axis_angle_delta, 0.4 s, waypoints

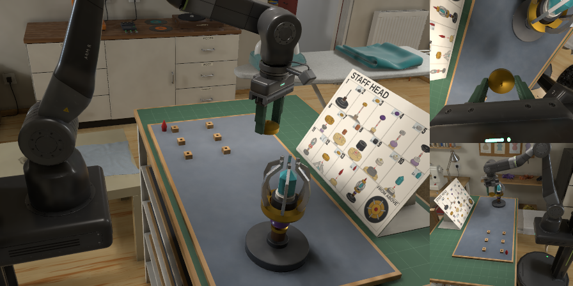R 548 -117 1093, 0 0 -100, -86 -52 0, 55. Base. Camera 146 -908 1539, 28 82 -50, 95 -30 4

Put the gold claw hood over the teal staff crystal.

position: -2.6 -14.1 5.6; rotation: -0.94 0.34 -0.07 0.4; gripper: 4.5
base: 0.0 0.0 0.0
